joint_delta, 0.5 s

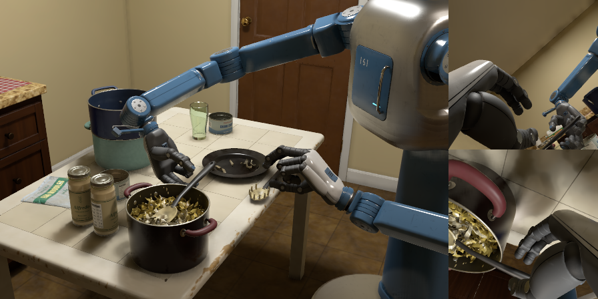R joints 64 38 -76 72 121 -88 89, 683 -112 164, -53 84 -7, -7 -12 -99, 36, tips 21 38 177, 34 95 178, 9 96 178, -14 57 94, -31 55 84. L joints 19 61 -74 132 -105 -42 132, 487 53 224, 71 -63 -31, -18 26 -95, 36, tips 21 -37 177, 34 -95 178, 9 -95 178, -14 -57 94, -31 -56 84. Torso joints 409. Camera 1011 1189 848, -29 -87 -41, -95 31 1

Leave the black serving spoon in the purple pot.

R532538503484523447477501t500500500i500500500m500500500r500500500l500500500 L500500500501501500499500t500500500i500500500m500500500r500499500l500500500
